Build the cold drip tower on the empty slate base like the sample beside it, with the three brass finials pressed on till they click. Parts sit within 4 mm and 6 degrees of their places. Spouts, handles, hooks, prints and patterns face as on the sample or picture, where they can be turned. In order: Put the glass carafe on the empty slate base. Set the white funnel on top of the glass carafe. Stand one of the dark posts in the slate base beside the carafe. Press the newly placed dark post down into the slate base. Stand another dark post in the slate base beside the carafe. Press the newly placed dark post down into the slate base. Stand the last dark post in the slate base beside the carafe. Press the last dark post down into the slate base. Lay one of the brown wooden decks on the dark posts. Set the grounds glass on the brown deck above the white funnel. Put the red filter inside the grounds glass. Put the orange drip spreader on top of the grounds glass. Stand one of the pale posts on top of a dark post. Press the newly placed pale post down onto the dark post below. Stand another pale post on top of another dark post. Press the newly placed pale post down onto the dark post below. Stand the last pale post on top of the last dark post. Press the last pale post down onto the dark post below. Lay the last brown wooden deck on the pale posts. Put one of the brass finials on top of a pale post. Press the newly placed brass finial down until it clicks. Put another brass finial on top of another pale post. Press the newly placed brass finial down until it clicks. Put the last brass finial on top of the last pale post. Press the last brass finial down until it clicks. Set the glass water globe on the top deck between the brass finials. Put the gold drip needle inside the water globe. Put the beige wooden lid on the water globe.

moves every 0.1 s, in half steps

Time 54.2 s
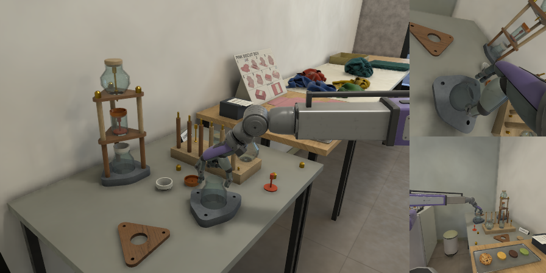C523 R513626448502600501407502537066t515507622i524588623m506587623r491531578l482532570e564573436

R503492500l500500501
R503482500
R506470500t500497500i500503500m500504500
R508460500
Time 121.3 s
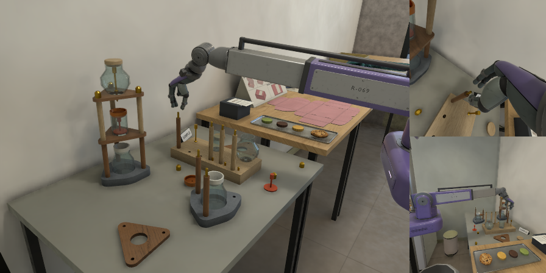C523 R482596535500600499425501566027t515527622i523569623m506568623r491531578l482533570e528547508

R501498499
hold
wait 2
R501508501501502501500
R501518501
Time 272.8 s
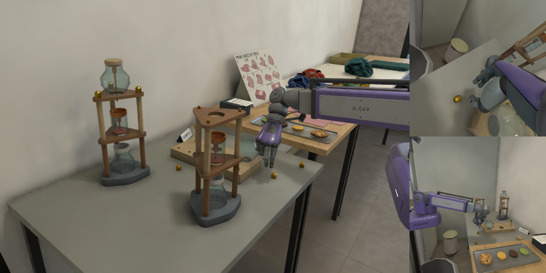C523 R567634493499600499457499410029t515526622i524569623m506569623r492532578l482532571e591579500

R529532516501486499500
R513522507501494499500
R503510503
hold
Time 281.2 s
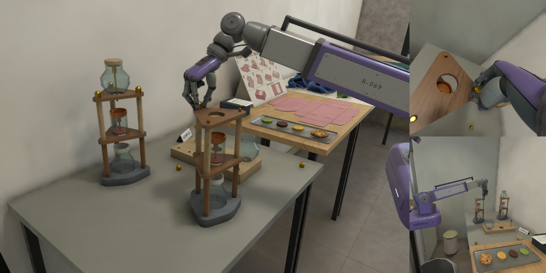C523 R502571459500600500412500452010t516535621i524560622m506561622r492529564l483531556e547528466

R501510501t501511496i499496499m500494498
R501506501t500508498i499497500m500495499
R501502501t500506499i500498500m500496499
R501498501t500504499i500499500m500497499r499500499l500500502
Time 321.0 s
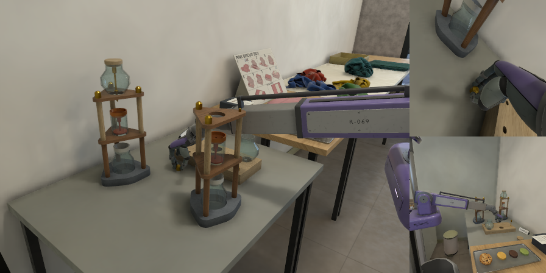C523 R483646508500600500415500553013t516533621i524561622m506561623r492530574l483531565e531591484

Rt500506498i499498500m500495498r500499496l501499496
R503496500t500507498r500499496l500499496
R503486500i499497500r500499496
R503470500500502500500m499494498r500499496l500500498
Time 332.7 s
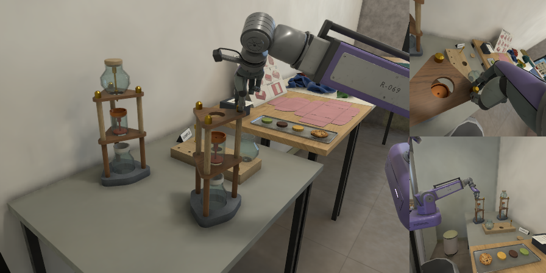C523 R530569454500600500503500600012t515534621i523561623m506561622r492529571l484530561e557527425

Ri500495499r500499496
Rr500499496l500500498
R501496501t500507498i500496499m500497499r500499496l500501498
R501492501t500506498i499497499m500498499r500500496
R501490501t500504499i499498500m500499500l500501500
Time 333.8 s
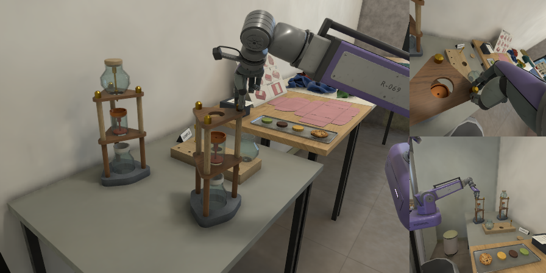C523 R530568454500600500503500600014t515533622i524562623m507561623r492530570l483531562e557527425

Rr499500501l500501503
hold
Rt500504499i500498499m500498499
R503504503l501500502
R503508503t500503500i500498500m500499500r500501500l501500501
Rt500501500i499500500r500500499l501500500
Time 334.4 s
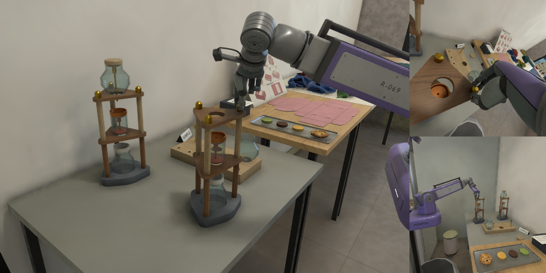C523 R530569455500600500503500600014t515533622i524562622m507561623r491530572l482531565e557527425

Rt500499500i500501500m500501500r500500499l500500499
hold
Rt500498500i500501500m500502500
Ri500502500m500502500
Rt500497500i500504500m500504500
Ri500504500m500504500r500500502l500501502
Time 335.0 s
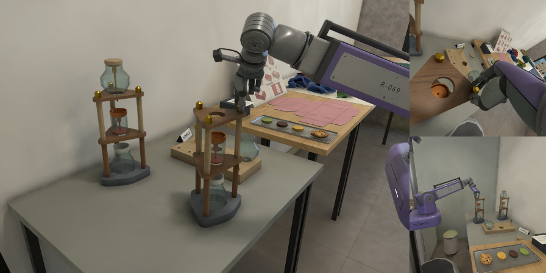C523 R530570455500600500503500600019t515530622i524565623m507564623r492530572l482531564e557528425

Rr500501503l500500504
Rr500501504l500501506
Rr500501503
Rr500500502
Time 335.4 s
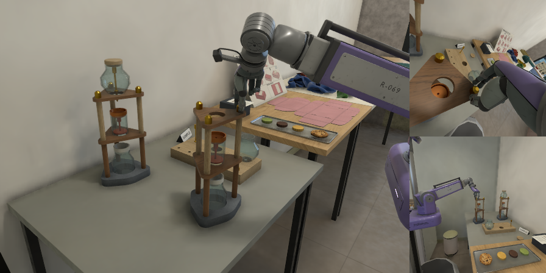C523 R530570455500600500503500600024t514529622i524567623m507567623r492531577l482532569e557528425

Rr500500501l501501502
Rr500500501
hold
Rl500500501
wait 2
R501486501
R503474503t501499500m500501500
R505464513t501495500i500504500m500504500
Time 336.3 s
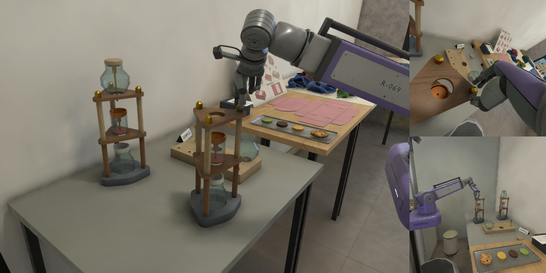C523 R531567455500600500503500600024t515528622i524567623m507567623r492531578l482532571e557526425

R508464527500502500500t500492500i500508500m500507500
R513474553500506500500t500490500i500510500m500510500
R519490574500510500500t500489500i500510500m500511500
R524516592500512500500t500489500i500510500m500511500
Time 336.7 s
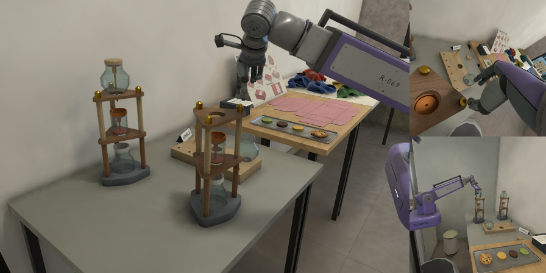C523 R533562464500600500507500600045t515518622i524578624m507578623r492531578l482532571e558522433

R524538598500512500500t500489500i500511499m500511500
R525556597501510499500t500491500i500508499m500508500
R526566595503510500500
R526572590501508501500i500502500
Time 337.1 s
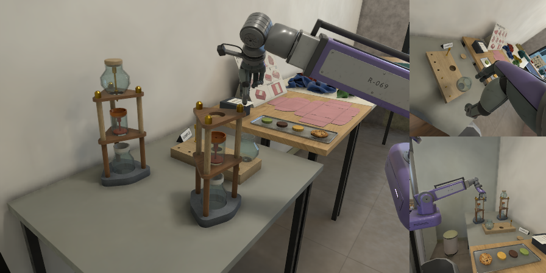C523 R538572483500600500514500599068t515506622i524589623m507589623r492531578l482532571e560529448

R526578587501506501500
R526580581501504501500
R526584578501504501500
R524588574500506500500
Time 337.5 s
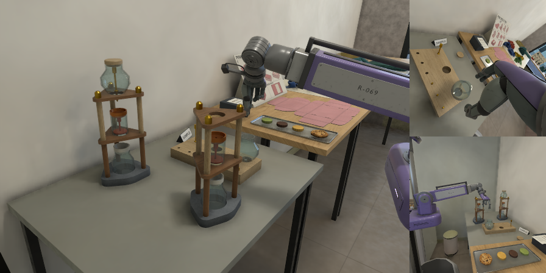C523 R543588499500600500517501598069t515505622i524590623m507589623r492531578l482532571e564542461

R524590568
R521584554503504500500
R517574540
R509554522
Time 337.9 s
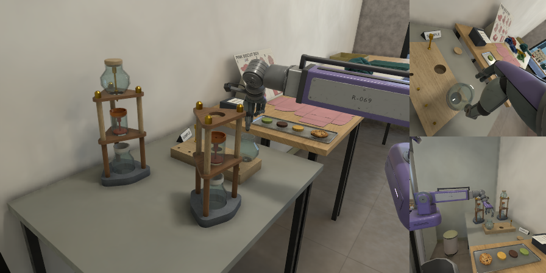C523 R547605511500600500520500598069t515505622i524590623m507589623r492531578l482532571e566556470

R505538510500500500500
R503520503
hold
hold
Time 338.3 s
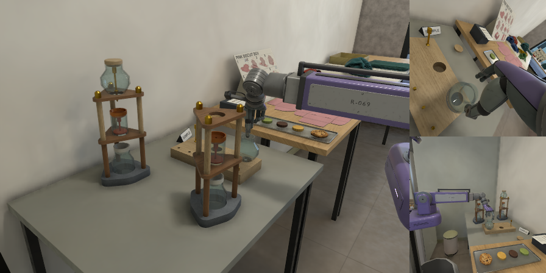C523 R547610512500600500520500598069t515505622i524590623m507589623r492531578l482532571e567560471

hold
hold
R500506500
R500516500
R500526500
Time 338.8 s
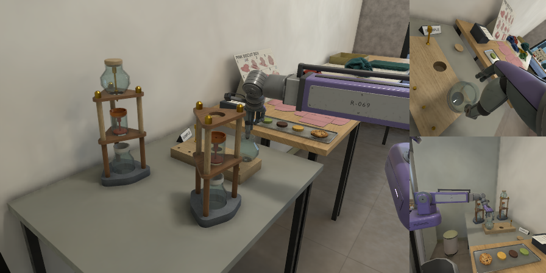C523 R547612512500600500520500598069t515505622i524590623m507589623r492531578l482532571e567561471

R501532501
R501530501
R503524500
hold
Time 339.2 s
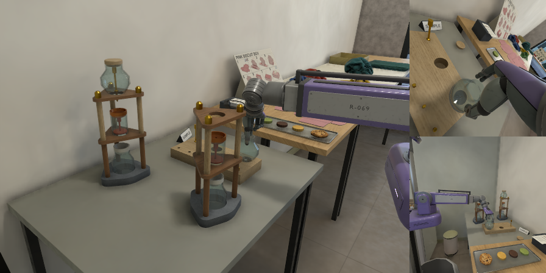C523 R547618512500600500520500598069t515505622i524590623m507589623r492531578l482532571e567566471

R500502500
hold
Rt500504500i500498500m500497500
Rt500505500i500496500m500495500
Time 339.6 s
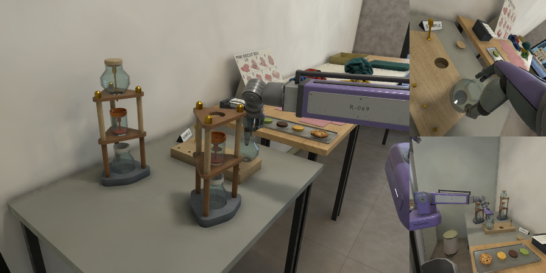C523 R547618512500600500520500598066t515507622i524588623m507588623r492531578l482532571e566566471

Ri500495500
Rt500503500i500494500m500495500
Ri500494500m500495500
Rt500502500i500494500m500495500
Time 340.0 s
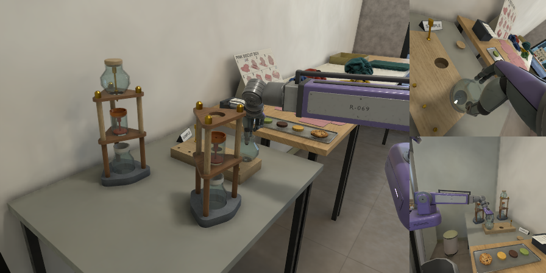C523 R547618512500600500520500598055t515511622i524581623m507581623r492531578l482532571e566566471

Rt500502500i500494500m500494500
Rt500503500i500495500m500494500
Rt500504500i500495500m500494500
Ri499499500m500498499
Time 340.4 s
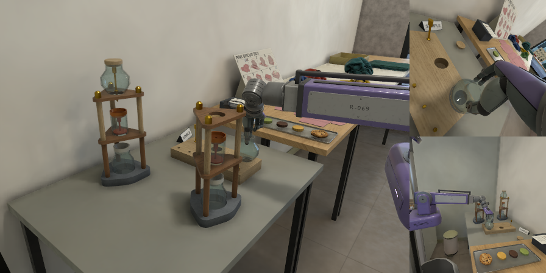C523 R547618512500600500520500598049t515512622i524577623m507577623r492531578l482532571e566566471

Rt500511498i499496499m499496498r500499497l501500498
Rt501518496i499492499m499492497r500499496l502499496
Rt501518496i499491499m500491497r500499496
Rt501518497i499488499m500489498r500499496l502499496
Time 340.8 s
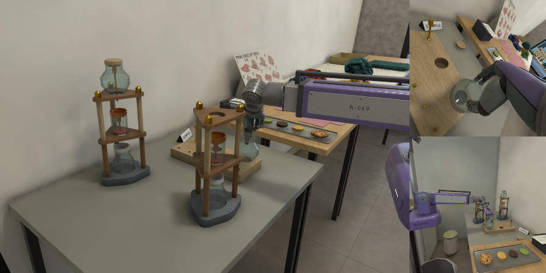C523 R547618512500600500520500598047t515515622i524577623m506577622r492530575l483531567e566566471

Rr500499496l501499496
Rr500499496l501499496
Rt501519496i499489499r500499496l501500496
R503498500i499490499r500499496l501500497
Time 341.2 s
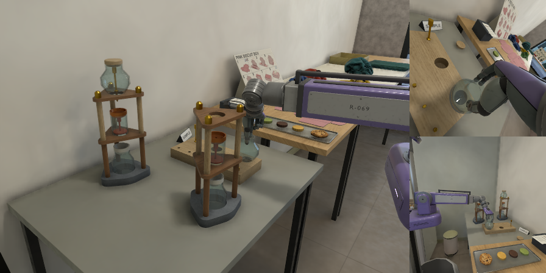C523 R547618512500600500520500598047t515515622i524576623m506576623r492529570l484530561e566566471

R503486500r500499496l501500497
R500472500r500499496l500500498
R494450495500494500500r500499496
R488430489500488500500
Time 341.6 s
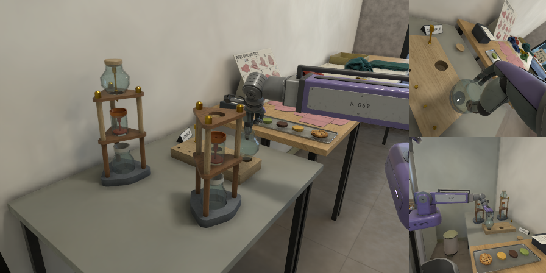C523 R546611511500600500518500598047t515515622i524576623m506576623r492528566l483530558e566562470

R479412481500478500500r500500497l500501499
R472400474500470500500
R468394467500466500500
R466392466500464500500
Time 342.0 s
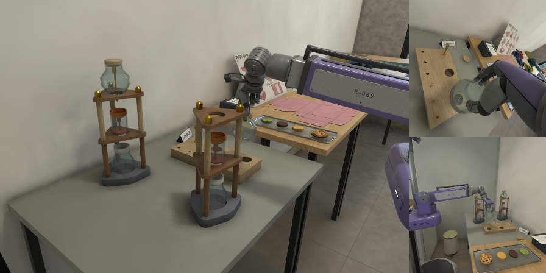C523 R540591506500600500498500600047t515515622i524576623m506576623r492528565l483531557e566547467

R466394463500464500500r499501498l501500500
R469398460500464500500
R472414460499468501500
R476428461499472501500
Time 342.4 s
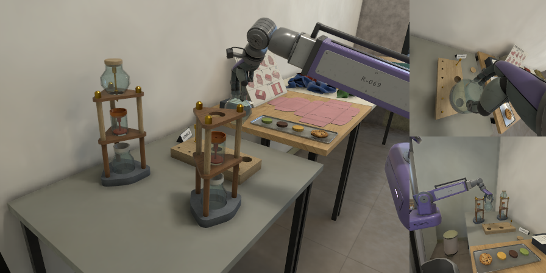C523 R534572498500600500474500597047t515515622i524576623m506576623r492529564l483531556e566531462

R477438463499474501500
R480438460500474500500
R475428447500470500500
R470420435499464501500
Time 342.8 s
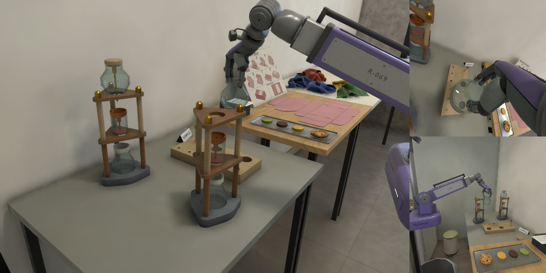C523 R529559488501600500456500590047t515515622i524576623m506576623r492529564l483531556e565520457

R467416426499462501500
R469420422499462501500
R468428414499460501500
R468440408499460501500
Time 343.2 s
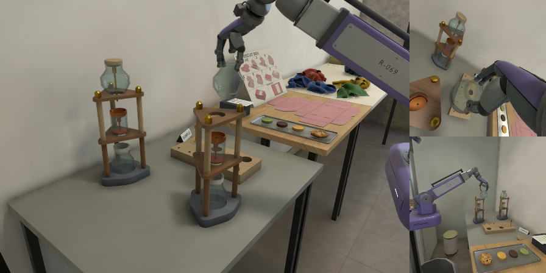C523 R522544472500600500433500574047t515515622i524576623m506576623r492529564l483531556e564507448

R466462401500460500500
R468486397499464499500
R472510406497470500500
R479524423497476500500
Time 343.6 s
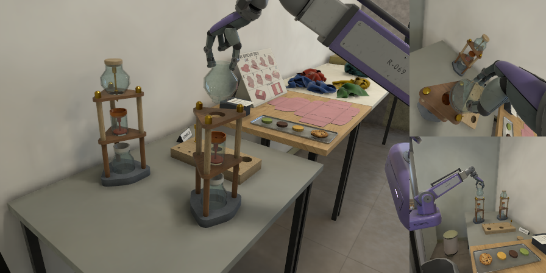C523 R515542453500600501418500557047t515515622i524576623m506576623r492529564l483531556e562504437

R490528452499486501500
R495526476499494501500
R500516494
hold
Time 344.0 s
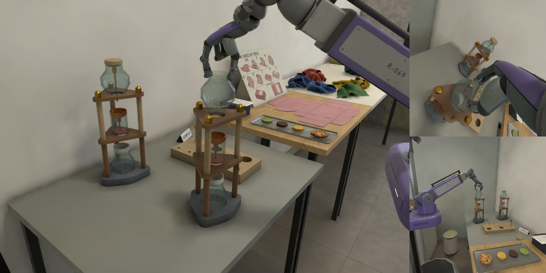C523 R514546448500600500415500553047t515515622i524576623m506576623r492529564l483531556e561508433

hold
hold
hold
R501504501
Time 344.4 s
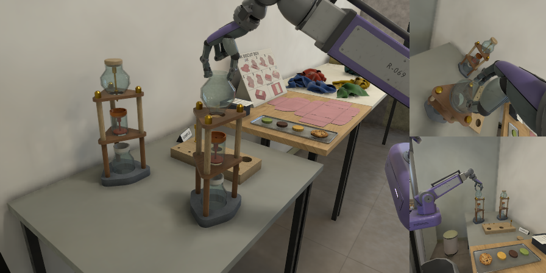C523 R514546448500600500415500553047t515515622i524576623m506576623r492529564l483531556e561508433

R501510501
R501516501
R501518501
R501518501
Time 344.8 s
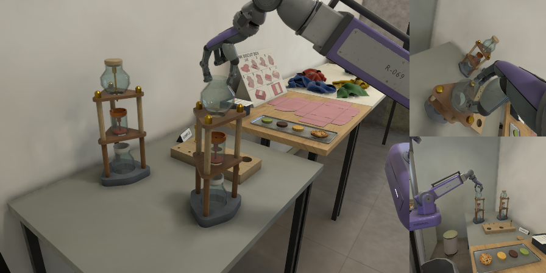C523 R514550448500600500415500553047t515515622i524576623m506576623r492529564l483531556e561511433

R501514501t500514497i499492499m500492498r500500499
Rt500505500i500497500m500497500l501500500
R501502501t500499500i500501500m500501500r499500500l499500500
Rr499500500l500500501
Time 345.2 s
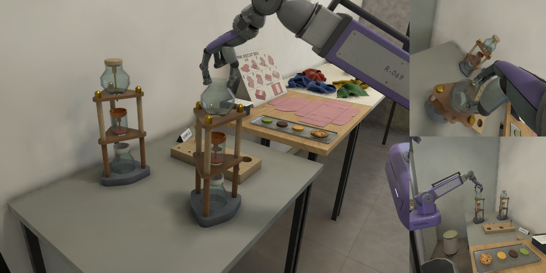C523 R514551448500600500415500553049t515513622i524578623m506578623r492528564l482531556e561513433

Rt500499500i500501500m500501500r500501500l501500500
Ri500501500m500501500r501500500l501500500
Rt500497500i500503500m500503500
Rt501493500i500507500m500508500r500500503l500500502
Ri500508500m500508500r499501506l500500508
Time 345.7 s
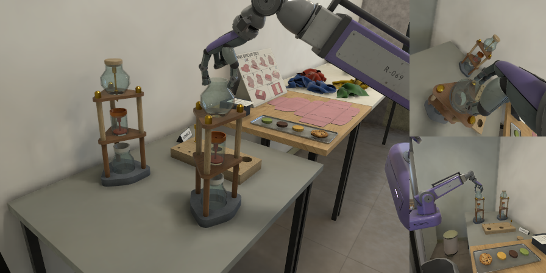C523 R514552448500600500415500553057t515510622i524582623m506582623r492529565l483531557e561513433

Rt500497500l500500506
Rt500501500l500501509
Rr500501503
Rr500501503
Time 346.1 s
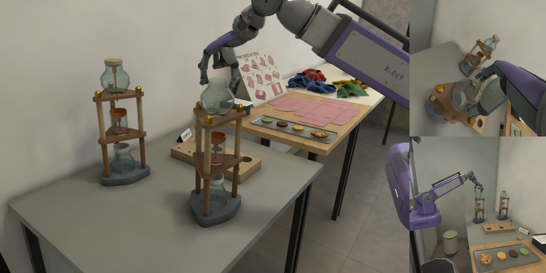C523 R514552448500600500415500553065t515507622i524587623m506587623r492530572l482531566e561513433

Rr500501503l500502504
Rr500501503l500501502
Rl500501502
Rr500500502l500500502
hold
R503492503
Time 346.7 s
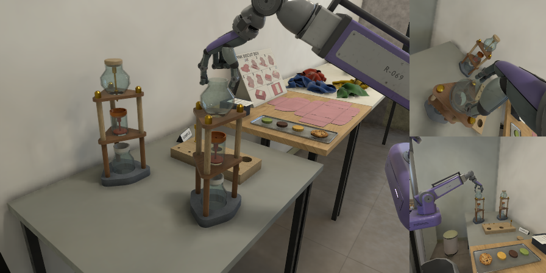C523 R514551448500600500415500553065t515508622i524587623m506587623r492531578l481532570e561513433

R503480503
R502468507500498500500t500504500i500497500m500496500
R501462517t500507500i500494500m500493500
R499466540500498500500t500510500i500491500m500490500
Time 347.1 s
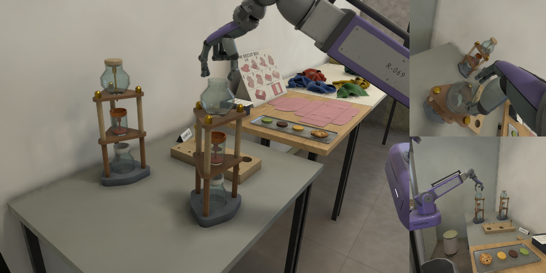C523 R514546450500600500415500552055t515512622i524583623m506582623r492531578l481532570e561508434

R496476567500498500500t500509500i500490500m500489500
R491498590t500507500i500489500m500489500
R488524601500498500500t500505500m500494500
R487542605t500505500i500494500m500494500
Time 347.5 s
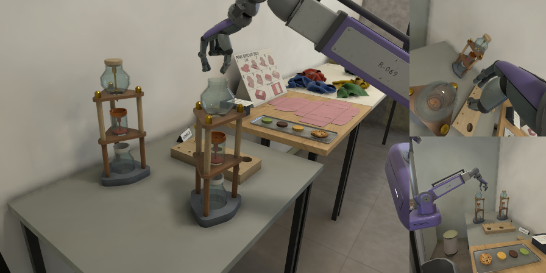C523 R512547467500600500414500551035t515521622i524571623m506570623r492531578l481532570e559507447

R486554604t500505500i500495500
R486560601
R487562600t500505500
R487564600501502501500t500505499i500497500m500497499r500500499l501500500
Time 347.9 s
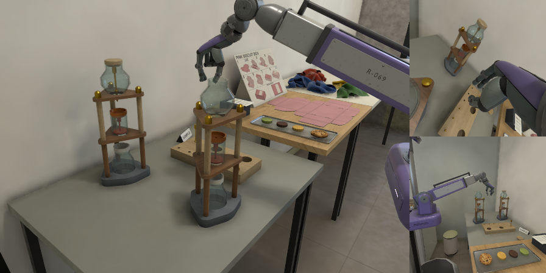C523 R509559488500600500414501551025t516527622i524566623m506567623r492531578l481532570e556516464

R486564598t499503500i500500499m500500499r499500500
R485566595i500501500
R485566595501502501500m500501500
R487568597
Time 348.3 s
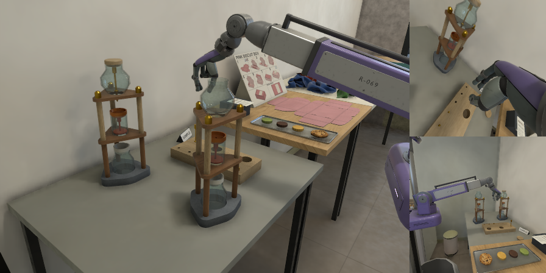C523 R506572507500600500414500552023t515529622i524567623m506567622r491531578l482532570e552527481

R487570597500502500500
R487570594
R485570593
R487570591501502501500
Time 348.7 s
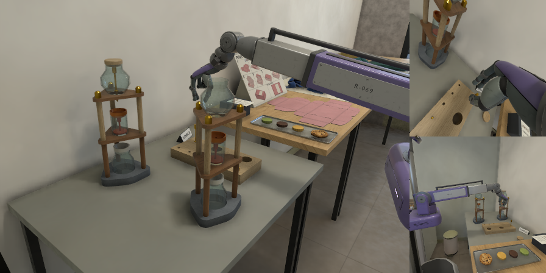C523 R503586526500600499415501552023t515529622i524567623m506567623r491531578l482532570e548538498

R487572591
R488576587
R488580584
R489580574
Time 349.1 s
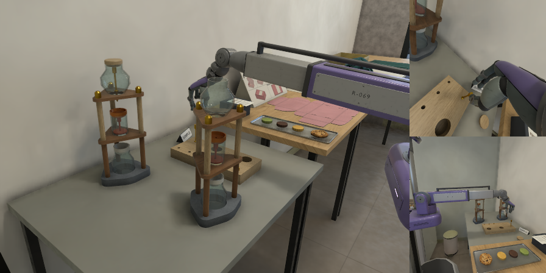C523 R500602543500600499415501553023t515529622i524567623m506567623r491531578l482532570e545551514

R490572558
R494560538
R498544517
R500526503
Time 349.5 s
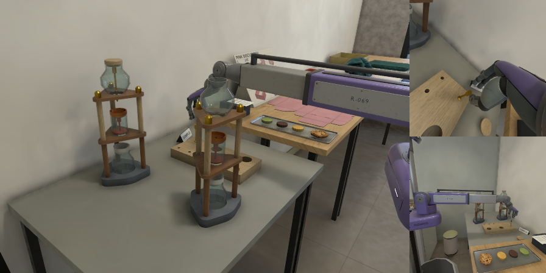C523 R499614550500600499415500553023t515529622i524567623m506567623r491531578l482532570e543562522

R501510499
hold
hold
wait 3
R501504499
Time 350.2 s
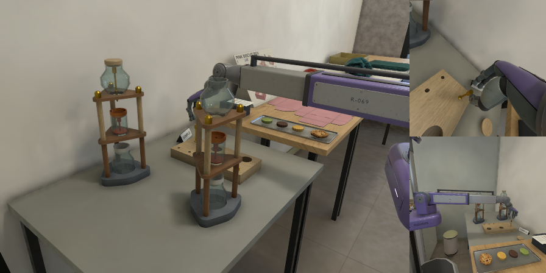C523 R499615550500600500415500553023t515529622i524567623m506567623r491531578l482532570e543564522

R501512499
R501520499501498501500
R501526499
R501524499
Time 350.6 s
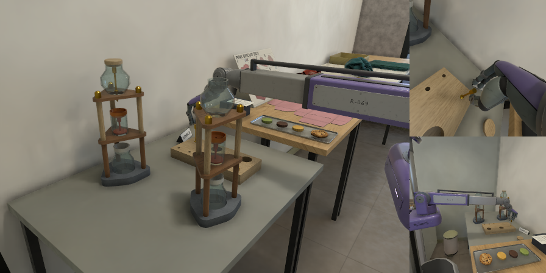C523 R499619550500600500415500552023t515529622i524567623m506567623r491531578l482532570e543567521

R500518500
R500508500
hold
hold
R503498500t500505499i500495499m500497500
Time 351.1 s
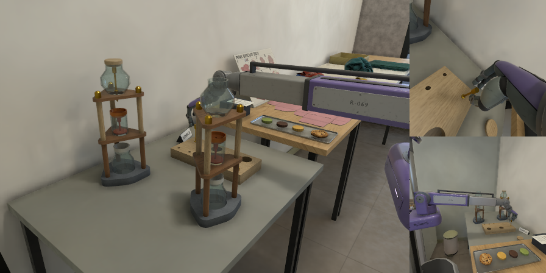C523 R499621550499600500415499552023t515529622i524567623m506567623r491531578l482532570e543570522

Rt500507499i500493499m500496500
Rm500496500
Rt500504500m500496500
Rt500503500m500496500
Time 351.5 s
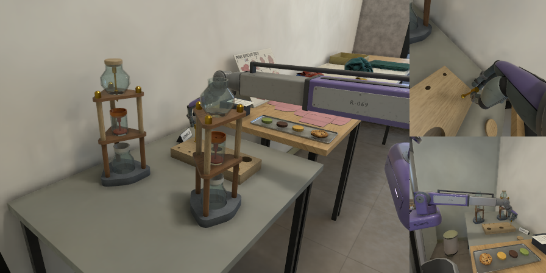C523 R499621550499600500415499552011t515535622i524560622m506562623r491531578l482532570e543570522

Ri500499500m500496500
Rt500499500m500499500
Rm500501500
Rt500501500i500502501m500499500
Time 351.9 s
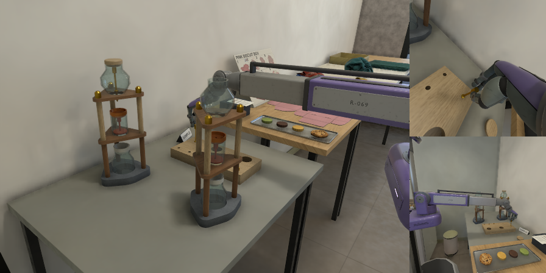C523 R499621550499600500415499552010t515535622i524560622m506560623r491531578l482532570e543570522

Rt501507498i499500500m500496499r500500498l501500499
Rt501508498i499499500r501499496l501499497
Rl502499496
Ri500498499m500495498r500499496l502499496
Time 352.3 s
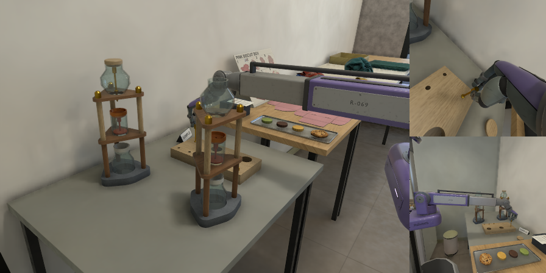C523 R499621550499600500415499552007t516538622i523560622m507560623r492531575l482531567e543570522

Rr500499496l502500496
Rt500506498i500497500m499494498r500499496l501500497
Rt500508497m499493498r500499496l501500497
Rt500509496i499497499m499493497r500499496l501500497
